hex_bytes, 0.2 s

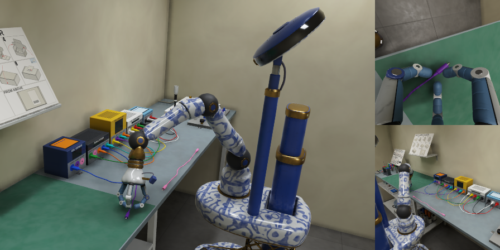R -154 749 1161, -4 90 -44, -90 -22 -38, 24, tips 0 -20 133, 17 10 132, -18 10 133. Base. Camera 1573, 3 33 94, 100 -8 0

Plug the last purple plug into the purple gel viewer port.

7EC827884800800800D3E800800800800800800800800800800800800
